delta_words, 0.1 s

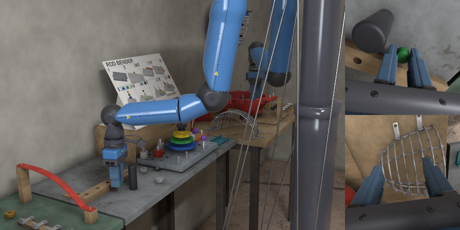R 392 363 1856, 0 100 -1, -50 0 -86, 62. L -194 508 1199, 0 100 0, -24 0 -97, 21. Base. Camera 546, -1 23 97, 100 2 0

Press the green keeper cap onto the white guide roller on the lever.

R right 0 tipaway 0 L right 3 up 40 away 12 ccw 3 close 20 B500500500
